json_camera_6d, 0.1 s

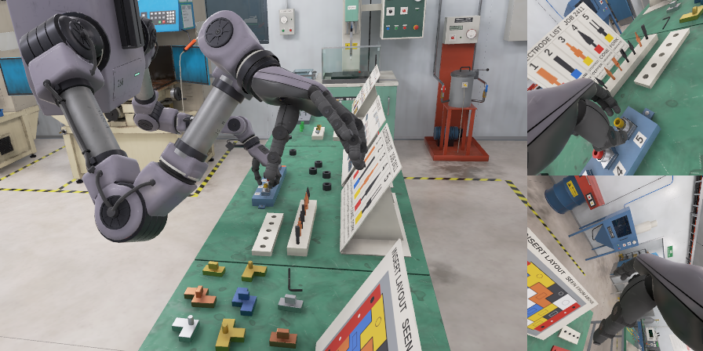R 64 -14 548, 6 97 -23, 94 -13 -33, 96, tips 15 -12 123, 26 105 124, 5 106 125, -16 106 122, -40 102 103. L 8 27 1508, 8 93 35, -81 -15 57, 35, tips 15 -21 124, 23 -70 125, 5 -74 125, -12 -41 61, -27 -38 56. Base. Camera 666, -6 -92 -38
{"right": {"position": [0.064, -0.014, 0.548], "rotation": [0.348, 0.193, 0.917, 0.936, -0.130, -0.328], "gripper": 0.096, "thumb": [0.015, -0.012, 0.123], "index": [0.026, 0.105, 0.124], "middle": [0.005, 0.106, 0.125], "ring": [-0.016, 0.106, 0.122], "little": [-0.040, 0.102, 0.103]}, "left": {"position": [0.008, 0.027, 1.508], "rotation": [-0.587, 0.328, -0.740, -0.805, -0.148, 0.574], "gripper": 0.035, "thumb": [0.015, -0.021, 0.124], "index": [0.023, -0.070, 0.125], "middle": [0.005, -0.074, 0.125], "ring": [-0.012, -0.041, 0.061], "little": [-0.027, -0.038, 0.056]}, "base": [0.000, 0.000, 0.000]}

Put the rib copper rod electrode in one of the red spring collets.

{"right": {"position": [0.064, -0.014, 0.549], "rotation": [0.348, 0.193, 0.917, 0.936, -0.130, -0.328], "gripper": 0.096, "thumb": [0.015, -0.012, 0.123], "index": [0.026, 0.105, 0.124], "middle": [0.005, 0.106, 0.125], "ring": [-0.016, 0.106, 0.122], "little": [-0.040, 0.102, 0.103]}, "left": {"position": [0.011, 0.009, 1.495], "rotation": [-0.580, 0.331, -0.745, -0.811, -0.149, 0.565], "gripper": 0.030, "thumb": [0.015, -0.024, 0.124], "index": [0.023, -0.070, 0.125], "middle": [0.005, -0.070, 0.125], "ring": [-0.012, -0.040, 0.065], "little": [-0.027, -0.038, 0.059]}, "base": [0.000, 0.000, 0.000]}
